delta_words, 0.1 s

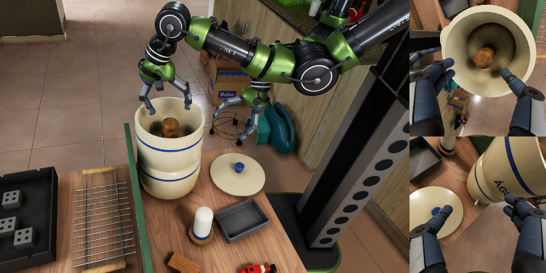R 141 587 716, -60 72 -35, -80 -53 27, 94, tips 0 -56 145, 12 55 147, -12 55 147. L -52 481 650, 28 96 2, -96 28 -9, 83, tips 0 50 146, 12 -50 147, -12 -50 147. Base. Camera 806, 7 67 74, 100 -10 0

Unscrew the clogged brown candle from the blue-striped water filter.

R left 48 up 51 away 9 tipaway 10 ccw 18 tipleft 20 open 2t500499500i500501500m500501500 L right 0 open 1t500500500i500500500m500500500 B500500500
